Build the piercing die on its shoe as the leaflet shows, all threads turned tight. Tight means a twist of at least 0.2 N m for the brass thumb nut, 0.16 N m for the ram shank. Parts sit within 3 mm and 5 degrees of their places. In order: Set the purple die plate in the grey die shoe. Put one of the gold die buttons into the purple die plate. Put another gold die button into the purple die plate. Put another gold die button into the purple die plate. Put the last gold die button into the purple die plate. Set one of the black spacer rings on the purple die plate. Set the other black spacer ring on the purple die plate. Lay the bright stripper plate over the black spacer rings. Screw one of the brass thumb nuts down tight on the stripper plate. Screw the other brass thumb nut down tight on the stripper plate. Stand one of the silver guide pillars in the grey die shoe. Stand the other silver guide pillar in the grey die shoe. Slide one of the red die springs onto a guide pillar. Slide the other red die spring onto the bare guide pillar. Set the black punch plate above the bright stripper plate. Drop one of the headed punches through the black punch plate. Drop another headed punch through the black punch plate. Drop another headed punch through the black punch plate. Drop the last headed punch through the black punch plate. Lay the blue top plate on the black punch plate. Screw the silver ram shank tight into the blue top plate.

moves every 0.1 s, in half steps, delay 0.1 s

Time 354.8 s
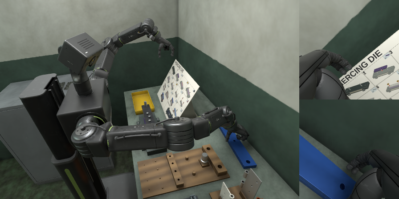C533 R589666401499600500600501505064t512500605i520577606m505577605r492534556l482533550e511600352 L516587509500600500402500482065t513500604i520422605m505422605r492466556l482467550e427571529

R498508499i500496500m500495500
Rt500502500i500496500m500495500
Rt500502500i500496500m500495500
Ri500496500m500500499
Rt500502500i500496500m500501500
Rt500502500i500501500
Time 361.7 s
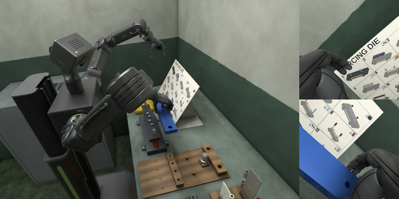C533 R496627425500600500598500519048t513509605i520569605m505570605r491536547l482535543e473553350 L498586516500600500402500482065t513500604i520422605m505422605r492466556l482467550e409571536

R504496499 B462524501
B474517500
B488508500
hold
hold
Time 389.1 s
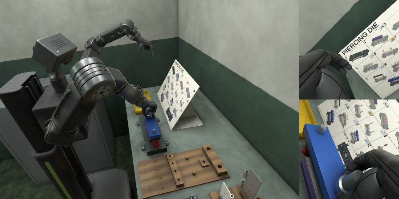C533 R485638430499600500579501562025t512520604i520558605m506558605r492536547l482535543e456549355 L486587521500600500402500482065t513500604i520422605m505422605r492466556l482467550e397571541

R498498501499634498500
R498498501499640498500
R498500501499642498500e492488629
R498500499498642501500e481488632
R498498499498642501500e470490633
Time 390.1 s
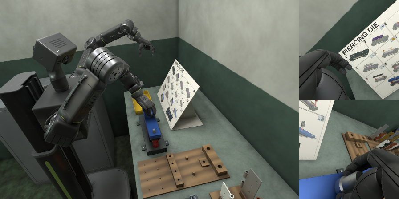C533 R486638430500600500589500454029t513517605i520558605m505558605r492536547l482535543e457549380 L486587522500600500402500482065t513500604i520422605m505422605r492466556l482467550e397571541

R495498497500360500500t499498500i500503500m500503500
R498498499500358500500t499496500i500506500m500506500r500500501l500500501
R498498499500358500500t500497500i500505500r500499505l500499504
R496498499500358500500r500499504
R497498497502362499500l500499502e520578378
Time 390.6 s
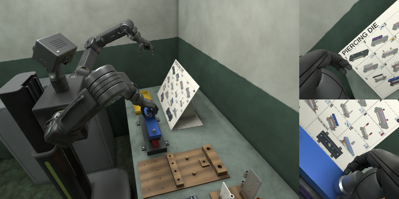C533 R485638430499600499587502550038t512514605i520564605m506565605r492535551l482534546e462556352 L486587521500600500402500482065t513500604i520422605m505422605r492466556l482467550e397571541

R499498496502366499500r500498503l501498503e524588398
R503498495504372499500e531604417
R503498497504376499500
R502498499504372499500r500500502l500500501
R500498500502366501500
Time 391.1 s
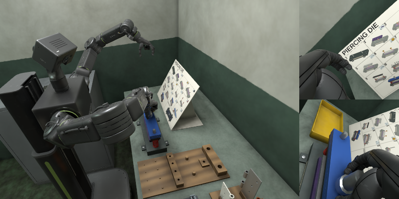C533 R485638430501600498513502599039t512513605i520565605m506565605r492533554l482532549e468576337 L486587521500600500402500482065t513500604i520422605m505422605r492466556l482467550e397571541

R499498498503360503500
R498498499503358503500t500501500i500498500m500499500r499501501l500501501e549580565
R498500499503362503500t500505500i500495500m500495500e542548584
R496500501502368501500i500495500e532504599
R496498501502390501500t500505500i500494500m500495500e517462597
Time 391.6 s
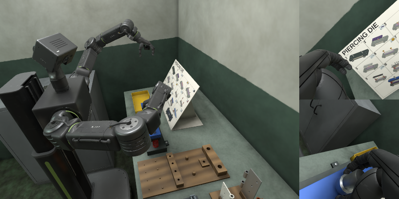C533 R485638430500600500425500566032t512517605i520561606m506561605r491534555l482533550e478591348 L486587521500600500402500482065t513500604i520422605m505422605r492466556l482467550e397571541

R496498501500430500500t500505500i500494500m500499500
R498496499i500494500m500501500
Rt500504499i499498499m500498499
R499498496500498500500t500511497i499495498m500494498r500500498l500500498
Rt501518495i499492497m499491497
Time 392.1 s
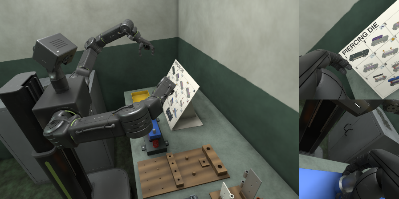C533 R485638430500600500408500540027t513519604i520558605m506559605r491534555l482533550e478586356 L486587521500600500402500482065t513500604i520422605m505422605r492466556l482467550e397571541

Rt501518495i499491497r500500497l501500498
R499498498500504500500i499490498m499491498l501501498
R499498498499540498500t501512498i499493499m500494499r500500498e491490469
R499498498499584498500r500500498l500500498
R499498496499620498500t501512497r500500498l500500498e466462414
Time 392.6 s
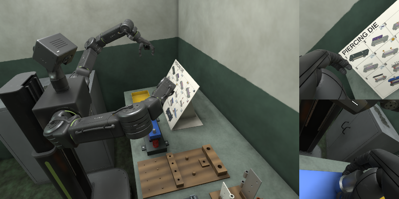C533 R485638430500600499417501556026t513520605i521558606m505558605r491534552l482534547e477584352 L486587522500600500402500482065t513500604i520422605m505422605r492466556l482467550e397571541

R499500496502636499500t501514497i498492498m500493498r500500498e454444415
R499500496502642499500t501516495i498491497m500492497r500500498l500501498
R499498498502640499500t501517495i498490497m500491497r500501498
R498498499504622501500r500501498l500501498e437390499
R498498499504600501500
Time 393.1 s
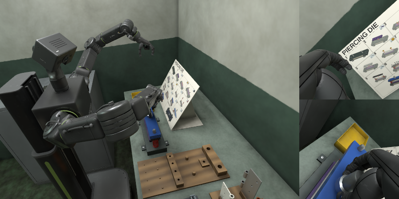C533 R485638430500600499498501600025t512520604i520558605m505558605r492534549l482534544e466568341 L486587521500600500402500482065t513500604i520422605m505422605r492466556l482467550e397571541

R498498499504582499500m500492497r500501499
R499498498500574500500e423372602
R499498496500566500500t502515496i499492498m500493498r500501499e434404593
R497498497500560500500r500501499e458446559
R499500496501556502500t501512497i499494498m500495498
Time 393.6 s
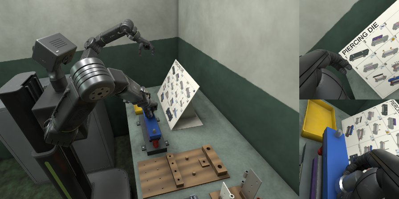C533 R485638430500600499549500587025t512520604i521557605m505558605r492536547l482535543e453546357 L486587522500600500402500482065t513500604i520422605m505422605r492466556l482467550e397571541

R499498496500556500500t502513497i498493499m500494498e514514490
R499498498502556499500t502515496i498492498m500492497e530530479
R499498498502574499500t503517496i498490498m499491497e543544484
R499498498502600499500e546540516
R499498498500624500500
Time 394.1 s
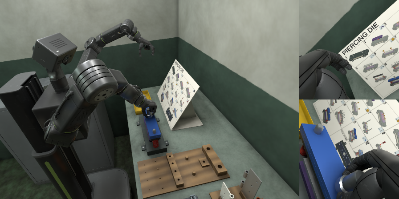C533 R485638430499600500584501555025t513520604i520558605m505558605r492536547l482535543e458551355 L486587521500600500402500482065t513500604i520422605m505422605r492466556l482467550e397571541

R499498498500638500500
R499498498499642498500
R497500497499642498500
R497500497498640499500e478492629
R497498497498638501500t501517496i498492498m500493498
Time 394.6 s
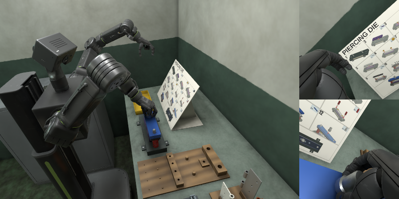C533 R485638430500600501595500469025t513520605i520557606m505558605r492536547l482535543e460551372 L486587522500600500402500482065t513500604i520422605m505422605r492466556l482467550e397571541

R497498497500576500500t500508498i499496499m500497499e478496570
R497498497500490500500t499500500i501500500m500501500
R499498496500412500500t500498500i500501500
R497500497500372500500t501498500i500501500m500501500e525506396
R498500499500360500500t500498500i500502500m500502500e536526368
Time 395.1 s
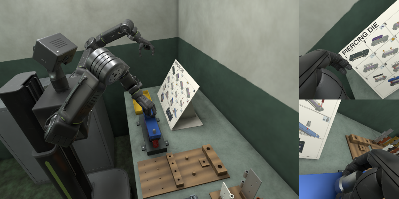C533 R485638430499600500593501463029t513517605i520559606m505559605r492536547l482535543e457549378 L486587521500600500402500482065t513500604i520422605m505422605r492466556l482467550e397571541

R498500499502358499500t500497500i500504500m500504500
R498500499502358499500t500496500i500507500m500506500r500500503l500500502
R498498499502358499500i499505500m501504500r500499503l500499503
R495498497502360499500r500498506l501498505e517566373
R497498497502364499500r500499503l500499503e521580388
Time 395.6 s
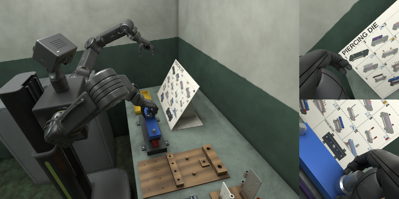C533 R485638430499600498581502558039t512513605i520565606m505565605r492535550l482534546e463558350 L486587521500600500402500482065t513500604i520422605m505422605r492466556l482467550e397571541

R501498496504370499500r500500503l500500503e524592408
R503498497504374499500r500500502l500500501
R504498499506374498500l501499502
R502498499504370501500r500500502l501500501
R500498500504364501500t500501500l500500501
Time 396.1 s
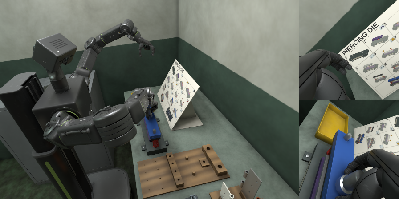C533 R485638430501600498503502600040t512513605i520565606m505565605r492534554l482533549e469579337 L486587521500600500402500482065t513500604i520422605m505422605r492466556l482467550e397571541

R498498499503360503500r500500501l500500501e548588547
R498498499502358501500t500504500i500495500m500496500
R498498501502364501500t500505500i500494500m500495500e538530591
R496498501502374501500t500505500i500494500e526486603
R496498501501410502500t500505500i500493500m500495500e513462586
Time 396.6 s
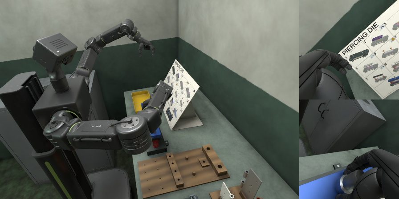C533 R485638430500600500419500559030t513517605i520560606m505561605r492534555l482533550e478590350 L486587521500600500402500482065t513500604i520422605m505422605r492466556l482467550e397571541

R498498499500450500500t500505500i500493500m500495500
Rt500500499i500498499m500495500
Rt499504499i500496499m500499500
Rt500512497i499493498m500497498r500500499l500500499
Rt501519495i499490497m500494497r500500497l501500498
R499498498500520500500t501517496
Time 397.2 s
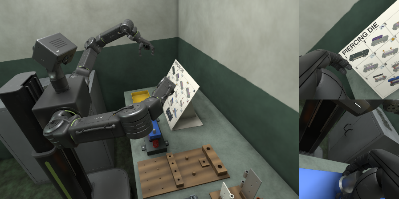C533 R485638430500600500408500540027t513518604i520557606m505558605r492534555l482533550e478586356 L486587521500600500402500482065t513500604i520422605m505422605r492466556l482467550e397571541

R499498498500562500500i499490497m500493497l501500498e485482454
R499498496499602498500r500500498l501500498
R499498496499630498500t501517496i498489498m499492498r500500498e458448414
R499498498502638499500t502518495i498489497r500500498l500500498
R499498498502642499500m499491497r500500498l500500498
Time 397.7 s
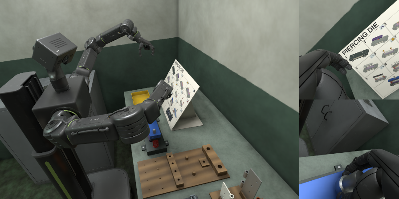C533 R485638430501600498443502582025t512520604i521557606m506558605r492534551l483533547e473579344 L486587521500600500402500482065t513500604i520422605m505422605r492466556l482467550e397571541

R499498498504632499500r500500498
R499498498504610499500
R498498499504588499500t503518495r500501498l500501499
R499498498502574499500
R499498496500568500500e427388597
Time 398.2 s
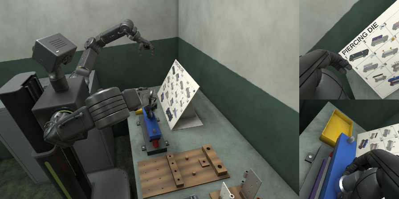C533 R485638430500600500522500598025t512519604i520557605m505557605r492535549l482533544e459555348 L486587521500600500402500482065t513500604i520422605m505422605r492466556l482467550e397571541

R499498496500562500500e443424578
R497498497501558502500i498489497r499501499l500501499e472466541
R497500497501556502500e501500504
R499498496502554499500e522522483
R499498498501558498500e535534478
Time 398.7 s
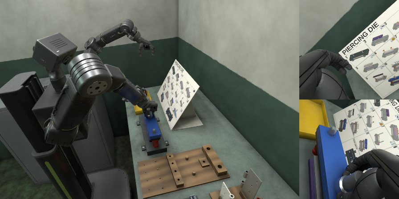C533 R485638430499600499561501580025t512520604i520557605m505558605r491536547l482535543e454547356 L486587522500600500402500482065t513500604i520422605m505422605r492466556l482467550e397571541

R499498498501582498500e547546491
R499498498500610500500e543536529
R499498498500630500500
R499498498500638500500
R498498499499642498500
